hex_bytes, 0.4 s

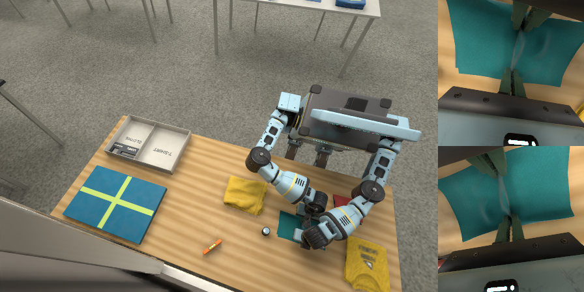R 399 1121 271, -3 99 -13, -94 1 33, 7. L 371 1121 185, 5 99 14, 94 0 -33, 4. Base. Camera 1136, -2 84 54, 100 2 0

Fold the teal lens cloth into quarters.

8147F9687800800800FD984880C6B4800800800FD6800800800
